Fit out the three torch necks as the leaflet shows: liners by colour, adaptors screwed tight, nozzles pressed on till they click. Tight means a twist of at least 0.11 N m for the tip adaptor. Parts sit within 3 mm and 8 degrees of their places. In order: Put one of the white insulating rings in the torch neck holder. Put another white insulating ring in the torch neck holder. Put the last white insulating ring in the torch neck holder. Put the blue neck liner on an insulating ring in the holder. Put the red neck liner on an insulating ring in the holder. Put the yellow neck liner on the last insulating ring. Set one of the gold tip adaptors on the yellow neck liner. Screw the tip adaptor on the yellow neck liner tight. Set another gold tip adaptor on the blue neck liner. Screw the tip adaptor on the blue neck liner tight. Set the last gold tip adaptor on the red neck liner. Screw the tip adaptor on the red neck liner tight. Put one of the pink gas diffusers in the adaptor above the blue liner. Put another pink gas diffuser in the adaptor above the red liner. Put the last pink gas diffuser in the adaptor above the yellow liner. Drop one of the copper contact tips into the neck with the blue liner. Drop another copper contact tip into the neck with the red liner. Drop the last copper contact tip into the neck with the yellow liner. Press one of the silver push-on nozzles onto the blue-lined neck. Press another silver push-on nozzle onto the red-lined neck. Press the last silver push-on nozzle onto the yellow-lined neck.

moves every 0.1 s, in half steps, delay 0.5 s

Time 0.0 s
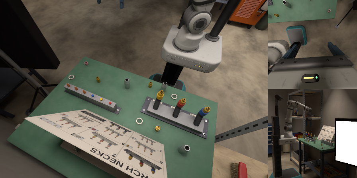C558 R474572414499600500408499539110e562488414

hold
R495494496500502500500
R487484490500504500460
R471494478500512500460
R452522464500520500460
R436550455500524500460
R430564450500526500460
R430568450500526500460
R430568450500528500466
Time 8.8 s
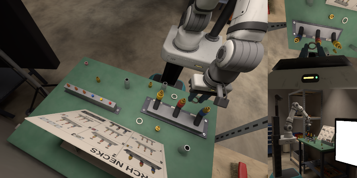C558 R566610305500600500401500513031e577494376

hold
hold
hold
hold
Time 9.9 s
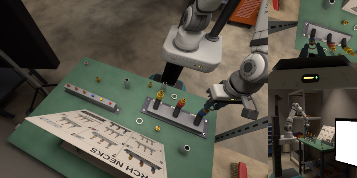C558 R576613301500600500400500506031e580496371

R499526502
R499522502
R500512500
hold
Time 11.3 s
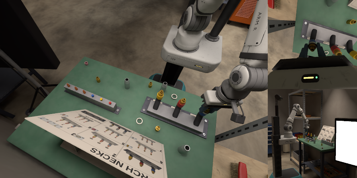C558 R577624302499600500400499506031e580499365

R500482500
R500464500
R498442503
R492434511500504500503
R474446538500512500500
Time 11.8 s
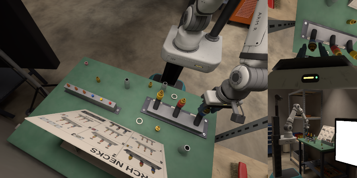C558 R577624302499600500400499506043e580499365

R457470568500522500500
R447498585501526498500
R447520585501526498500
R453552573500524500500
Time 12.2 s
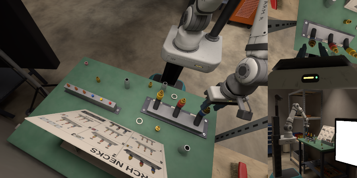C558 R576614302499600500400499507043e580495372

R460576560500520500500
R467592550502516501500
R471594546502514501500
R476590539500512500500
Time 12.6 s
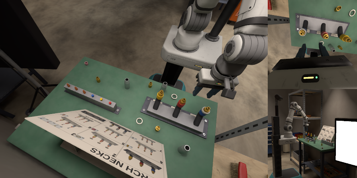C558 R566612318501600500403501523046e577491384

R479584532499510502500
R488568519499506502500
R496546509
R499522504
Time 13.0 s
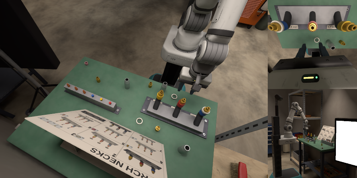C558 R559630329500600500406500535046e572494377

hold
R500500500
hold
hold
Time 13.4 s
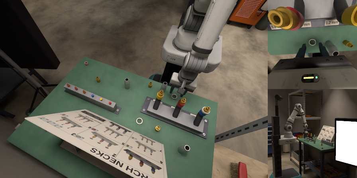C558 R557644333500600500408500540046e567499366

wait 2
R500514500
R502528501
R502536501
R502530501
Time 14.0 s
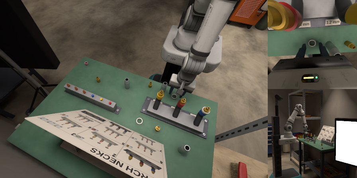C558 R557645334500600500408500540046e567500365

R500518500
R500506500
hold
R500500500500500500460
R500500500500500500460
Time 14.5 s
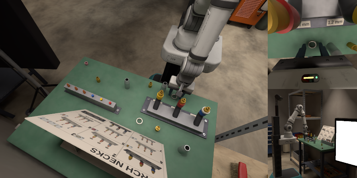C558 R557650334500600500408500540046e565504359

R500500500500500500460
R500500500500500500466
hold
hold
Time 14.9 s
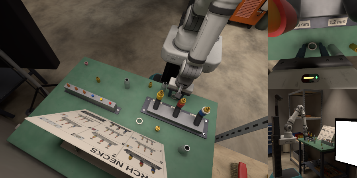C558 R557652334500600500408500540046e565505359

hold
hold
R500484500
R500464500
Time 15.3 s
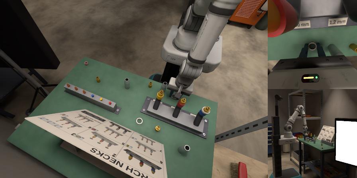C558 R557652334500600500408500540030e565505358

R500440497
R500422493
R499408484502498501500
R497400480502496501500
R494400471501494498500
R493404465501494498500
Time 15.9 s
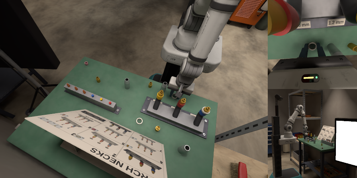C558 R557647334500600500408500540030e567500365

R494410458500494500500
R494420451500492500500
R494452438500488500500
R491488428500486500500
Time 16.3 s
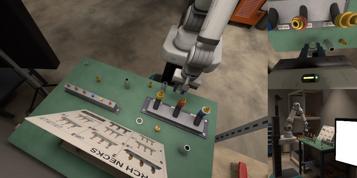C558 R556628330499600500408499538030e572492381

R492516444500490500500
R497524470
R500518493
hold
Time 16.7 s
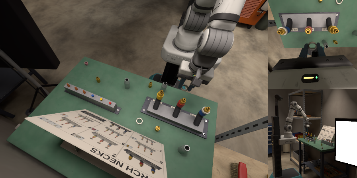C558 R555610321500600500406500533030e574490386

hold
hold
hold
hold
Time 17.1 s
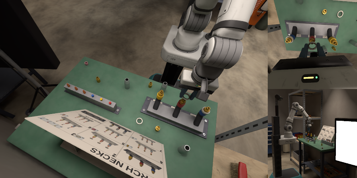C558 R554613312500600500404500527030e572493378

hold
R500508500
R500518500
R500526500
R502528501
R500528503
R500528500
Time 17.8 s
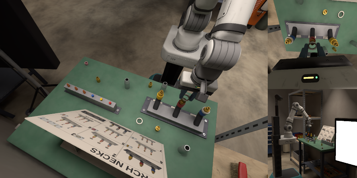C558 R554613312500600500404500528030e572493377

R500526500
R500522500
hold
R500504500
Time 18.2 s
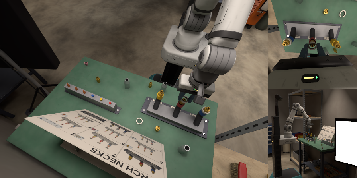C558 R554619312500600500404500528030e571495374

hold
hold
R500500500500500500512
hold
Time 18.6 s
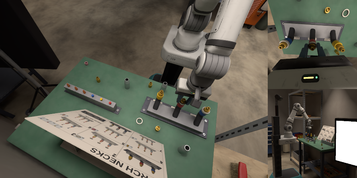C558 R554624312500600500404500528030e570497371

hold
hold
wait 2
R500482500
R498460499
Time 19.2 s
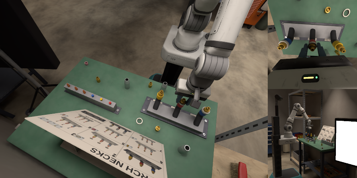C558 R554624312500600500404500528041e570497371

R491438498
R479432494500504500503
R445452484500510500500
R414484475501516498500
R399522472501518498500
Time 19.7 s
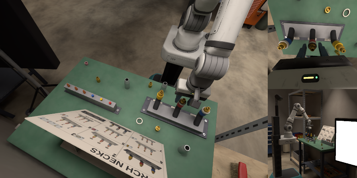C558 R554622312500600500404500528042e571495373

R403548473500518500500
R411564476500518503500
R412572477500516503500
R417578478499516502500
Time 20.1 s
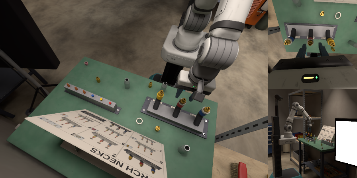C558 R546611310500600500405500532045e568495376

R423580480499514502500
R432580481500512500500
R442578484500510500500
R461566489499508502500
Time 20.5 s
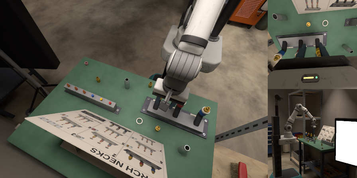C558 R527620305500600500410500544045e556503365

R479546494
R491522498499502502500
hold
R500500500
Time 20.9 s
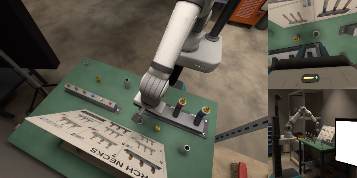C558 R511636300501600501415500552045e544515355

hold
hold
hold
hold
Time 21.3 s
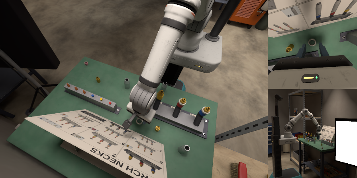C558 R507645299500600500416500555045e541519352

R503514500
R503528500
R503534500
R500528500
R500516500
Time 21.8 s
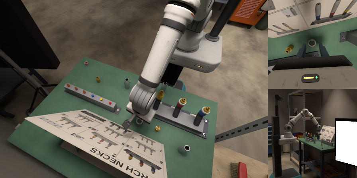C558 R507645299500600500416500555045e542519352

R500506500
R500500500
R500500500500500500460
R500500500500500500460
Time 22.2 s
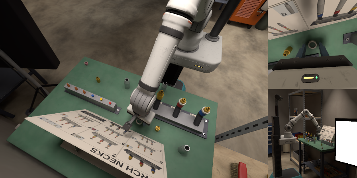C558 R507651299500600500416500555045e540522349

R500500500500500500460
R500498500500500500460
R500498500500500500466
hold
hold
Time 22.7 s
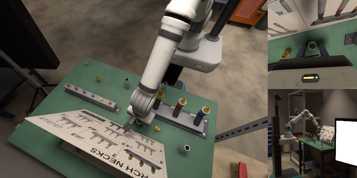C558 R507651299500600500416500555045e540523349

hold
R500484503
R502464504
R510438510
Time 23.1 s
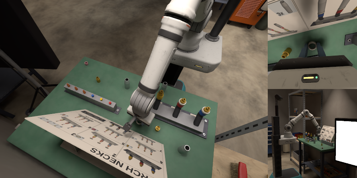C558 R507651299500600500416500555031e540523349

R520422520500498500500
R530410530
R537408537500496500500
R540408540
R541408538501496498500
R543408539501496498500
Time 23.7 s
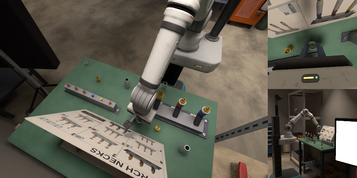C558 R509643300500600500416500555031e544515354

R545416543501496498500
R552446551501496498500
R555482556501496498500
R543510542502496501500
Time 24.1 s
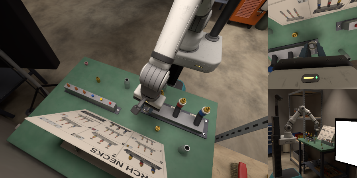C558 R516624308500600499415500553031e554502368

R523522522
R507518508
hold
hold
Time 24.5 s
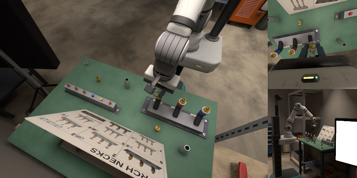C558 R526610318500600500413500550031e563494381

hold
R500500500
hold
hold
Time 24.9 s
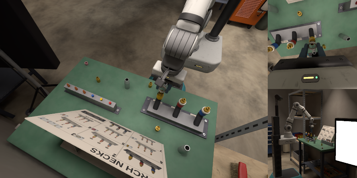C558 R531614322500600500413499549031e564493381

R503508500
R503518500
R503526500
R500528500
R500528500
R500528500
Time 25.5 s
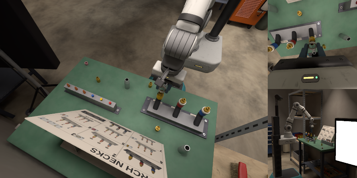C558 R531614322500600500413499549031e564493381

R502526501
R500524500
hold
R500504500
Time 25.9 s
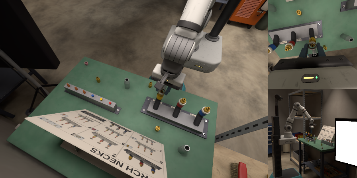C558 R531619322500600500413499549031e562495378

hold
hold
R500500500500500500512
hold
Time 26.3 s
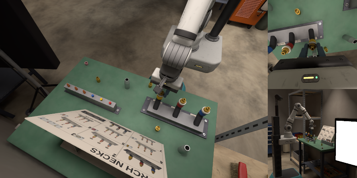C558 R531624322500600500413499549031e561496375

hold
hold
hold
hold
R500482500
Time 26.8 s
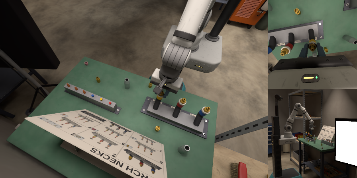C558 R531624322500600500413499549037e561496375

R499462502
R492440501498502499500
R479432502500506500482
R443450503501516498500
R409478505501524498500
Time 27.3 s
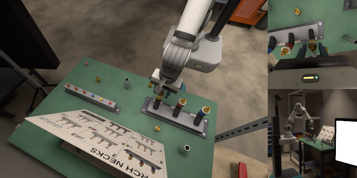C558 R531623322500600500413499549043e561496376

R388504506500530500500
R388518506500530500500
R390524508500530500500
R388528506502530501500
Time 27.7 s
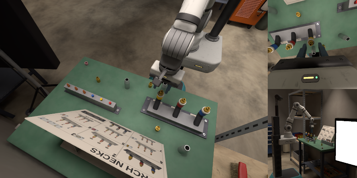C558 R526611323500600500415500553032e563493382

R388530506500530503500
R391530506500530503500
R390530508499530502500
R390530508499530502500
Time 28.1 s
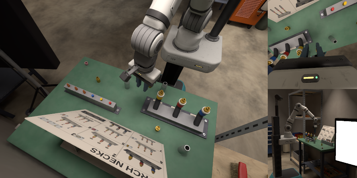C558 R504613324501600500428501570025e551498378

R391530506499530502500
R394530506502530501500
R396530505502528501500
R406532505499526502500
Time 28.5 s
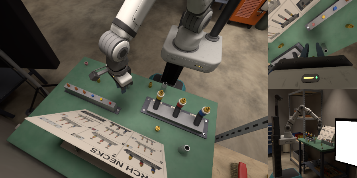C558 R481619325501600500445500583025e536507374

R434530505499518502500
R462526504499512502500
R483516500
hold
